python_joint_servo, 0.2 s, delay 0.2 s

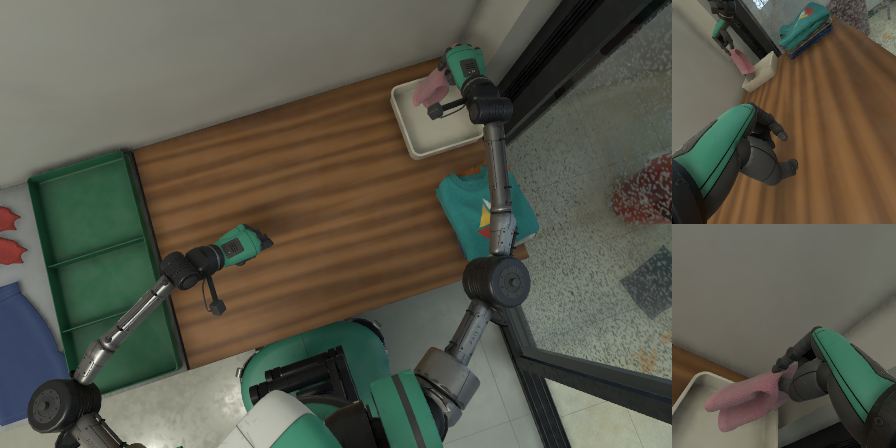R joints 84 57 -59 47 81 -37 -11, 720 -563 191, 38 -5 -92, 92 -11 38, 0, tips 8 36 124, 23 50 126, 6 45 63, -10 43 56, -22 42 51. L joints 76 43 -77 107 89 -45 -22, 470 -22 81, 4 -21 -98, -21 95 -21, 17, tips 15 -24 124, 15 -70 125, 6 -43 74, -10 -40 66, -21 -39 60. Torso joints 203. Base. Camera 301 -155 1164, 16 -5 -99, -32 -95 0
right.servo_j([1.467, 0.998, -1.030, 0.821, 1.414, -0.654, -0.188])
right.gripper.move(0.000)
right.move_thumb(0.008, 0.036, 0.124)
right.move_index(0.023, 0.050, 0.126)
right.move_middle(0.006, 0.045, 0.063)
right.move_ring(-0.010, 0.043, 0.056)
right.move_little(-0.022, 0.042, 0.051)
left.servo_j([1.331, 0.747, -1.344, 1.871, 1.560, -0.781, -0.383])
left.gripper.move(0.017)
left.move_thumb(0.015, -0.024, 0.124)
left.move_index(0.015, -0.070, 0.125)
left.move_middle(0.006, -0.043, 0.074)
left.move_ring(-0.010, -0.040, 0.066)
left.move_little(-0.021, -0.039, 0.060)
torso.move(0.203)
base.move(0.000, 0.000, 0.000)

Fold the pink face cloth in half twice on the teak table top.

right.servo_j([1.465, 1.008, -1.084, 0.825, 1.446, -0.610, -0.180])
right.move_thumb(0.017, 0.051, 0.120)
right.move_index(0.020, 0.037, 0.119)
right.move_middle(0.006, 0.045, 0.062)
right.move_ring(-0.011, 0.042, 0.057)
right.move_little(-0.021, 0.041, 0.051)
left.servo_j([1.333, 0.748, -1.344, 1.873, 1.560, -0.782, -0.381])
left.move_thumb(0.015, -0.023, 0.124)
left.move_index(0.015, -0.069, 0.125)
left.move_middle(0.007, -0.043, 0.074)
